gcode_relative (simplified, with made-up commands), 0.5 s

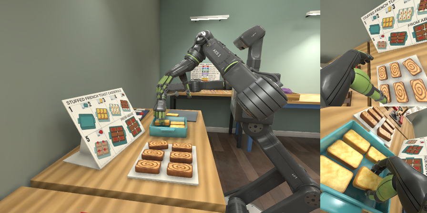R 510 8 904, 0 0 -100, -17 98 0, 43, tips 15 17 125, 24 75 126, 7 75 125, -10 40 64, -21 39 58. L 352 371 1139, 1 0 -100, -91 -42 -1, 96, tips 15 12 123, 21 -106 124, 4 -106 125, -13 -107 122, -28 -104 102. Base. Camera 209 1006 1247, 29 -93 -23, -95 -30 0

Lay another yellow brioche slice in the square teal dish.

T1 G91 G1 X0.4 Y-0.4 Z-17.5 A0.0 B0.0 C0.0 S56.8
T1 M100 (thumb) -0.2 -10.8 0.9
T1 M100 (index) 0.1 10.7 0.1
T1 M100 (middle) 0.2 10.7 0.9
T1 M100 (ring) 0.0 0.0 2.3
